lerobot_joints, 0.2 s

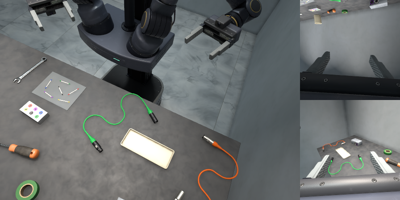R joints -11 -2 2 132 93 40 52, 383 -4 283, 45 88 -17, 89 -46 -3, 92. L joints 34 -21 -50 114 58 90 52, 228 441 298, 93 -32 -17, 34 93 13, 92. Torso joints 422. Camera 725 519 721, -49 -22 -85, -51 86 8
{"right_j1.pos": -11.1, "right_j2.pos": -2.0, "right_j3.pos": 2.1, "right_j4.pos": 131.6, "right_j5.pos": 93.0, "right_j6.pos": 40.1, "right_j7.pos": 52.0, "right_grip.pos": 84, "left_j1.pos": 34.1, "left_j2.pos": -20.6, "left_j3.pos": -49.8, "left_j4.pos": 114.4, "left_j5.pos": 58.1, "left_j6.pos": 90.5, "left_j7.pos": 52.1, "left_grip.pos": 83, "t1.pos": 422.1}

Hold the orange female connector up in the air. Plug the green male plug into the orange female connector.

{"right_j1.pos": -16.7, "right_j2.pos": 1.1, "right_j3.pos": 8.1, "right_j4.pos": 130.6, "right_j5.pos": 96.8, "right_j6.pos": 27.1, "right_j7.pos": 53.6, "right_grip.pos": 78, "left_j1.pos": 30.1, "left_j2.pos": -11.2, "left_j3.pos": -53.7, "left_j4.pos": 106.2, "left_j5.pos": 56.9, "left_j6.pos": 94.1, "left_j7.pos": 46.8, "left_grip.pos": 78, "t1.pos": 422.1}
